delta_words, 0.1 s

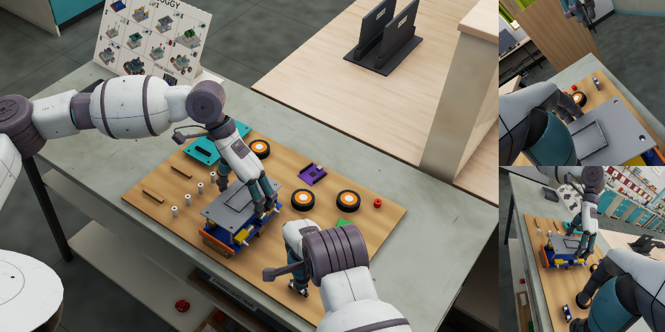R 86 918 594, -1 100 0, -12 -1 99, 13, tips 22 34 153, 23 82 155, 9 54 93. L -22 1022 870, -2 100 -2, -80 0 60, 95, tips 21 -1 154, 33 -116 155, 9 -117 155. Base. Camera 1905, 0 72 69, 100 0 0

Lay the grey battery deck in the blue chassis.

R right 0 open 1t500500500i500500500m500500500 L down 3 close 15t501485501i499510501m500506500 B500500500
